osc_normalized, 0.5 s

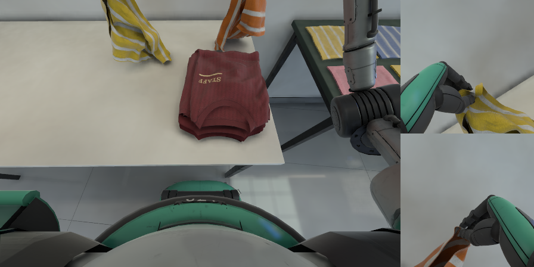R 746 -165 1146, 81 13 -58, 57 9 82, 0, tips 14 38 125, 21 51 126, 3 51 126, -13 47 121, -28 49 109. L 694 247 1041, 64 -5 -76, -76 6 -64, 0, tips 15 -40 124, 20 -54 126, 2 -49 126, -13 -47 122, -28 -49 110. Base. Head 0 54. Camera 155 0 1205, 41 0 -91, 0 -100 0

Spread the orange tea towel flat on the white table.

[-0.010, 0.002, 0.351, 0.000, 0.000, 0.000, 1.00, 0.000, 0.000, 0.000, 0.000, 0.000, 0.000, 0.000, 0.000, 0.000, 0.000, 0.000, 0.000, 0.000, 0.000, 0.000, -0.008, 0.001, 0.346, 0.000, 0.000, 0.000, 1.00, 0.000, 0.000, 0.000, 0.000, 0.000, 0.000, 0.000, 0.000, 0.000, 0.000, 0.000, 0.000, 0.000, 0.000, 0.000, 0.000, 0.000, 0.000, 0.000, 0.000]
